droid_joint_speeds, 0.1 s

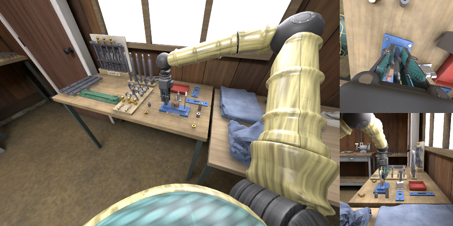R joints 132 43 47 108 -64 -71 -1, 711 -231 83, 0 0 -100, 76 -65 0, 17. Torso joints 459. Base. Head -21 42. Camera 128 -31 514, 69 -27 -67, -37 -93 0

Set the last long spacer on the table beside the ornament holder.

[0.15, -0.02, 0.03, -0.07, 0.15, -0.15, -0.07, 0.94, 0.000, 0.000, 0.000, 0.00, 0.00, 0.00]
